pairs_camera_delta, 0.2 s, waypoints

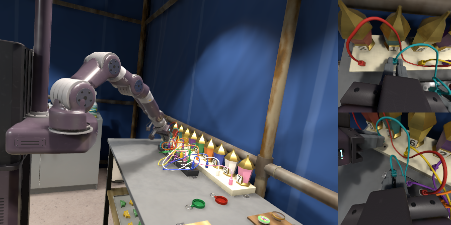R -18 161 1252, 23 66 72, 88 17 -44, 11. L 5 148 1373, 60 75 26, 23 15 -96, 11. Base. Camera 1223, 12 -99 -12

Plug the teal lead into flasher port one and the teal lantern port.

R: position x=-3 y=+20 z=+2 grip=-11 | L: position x=-2 y=+20 z=+2 grip=-11 | base forward=+1 left=+0 turn_left=+0.0
